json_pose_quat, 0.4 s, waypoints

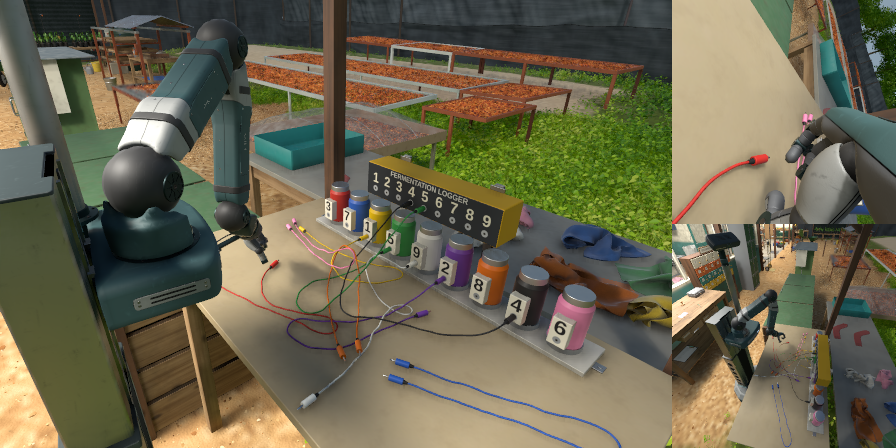R 347 264 937, 39 -10 -91, 32 95 3, 21, tips 17 21 107, 17 72 108, 7 43 74. Base. Camera 5 -672 1540, 46 76 -46, 85 -52 0
{"arm": {"position": [0.347, 0.264, 0.937], "rotation": [0.208, 0.165, 0.964, -0.017], "gripper": 0.021, "thumb": [0.017, 0.021, 0.107], "index": [0.017, 0.072, 0.108], "middle": [0.007, 0.043, 0.074]}, "base": [0.000, 0.000, 0.000]}

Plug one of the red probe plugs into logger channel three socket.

{"arm": {"position": [0.350, 0.265, 0.921], "rotation": [0.307, 0.067, 0.949, -0.015], "gripper": 0.022, "thumb": [0.017, 0.022, 0.107]}}
